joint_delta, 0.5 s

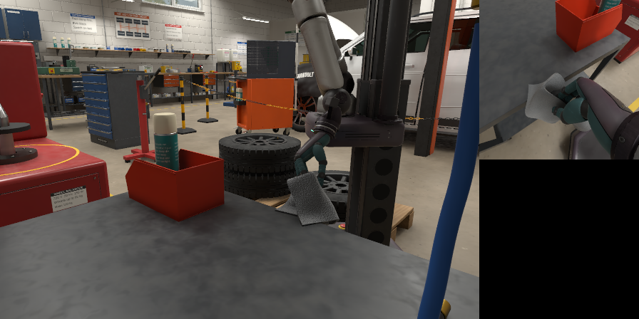R joints -39 37 37 134 63 -39 17, 210 374 65, -19 53 -82, 95 -10 -29, 0, tips 16 40 124, 22 56 126, 4 54 125, -13 51 122, -28 51 109. Torso joints 481. Camera 430 1182 346, -3 -97 -26, -100 3 0

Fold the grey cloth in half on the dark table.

R443522492534325402477500t501519492i498488495m501495498r500499499l500500500
